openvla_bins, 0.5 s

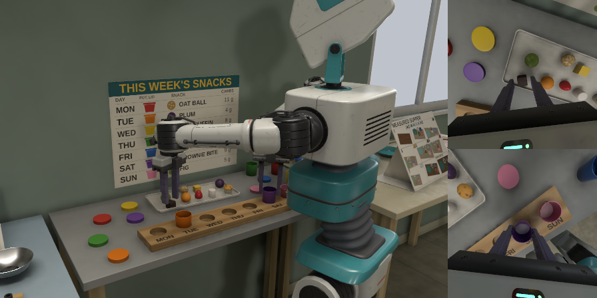R 167 152 1437, -2 95 30, 98 8 -18, 51. L -192 175 1413, -2 96 30, 54 -24 81, 45. Base. Camera 633, 2 -95 -30

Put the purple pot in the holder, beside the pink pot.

128 135 130 128 128 128 91 128 135 130 128 128 128 89 128 128 128
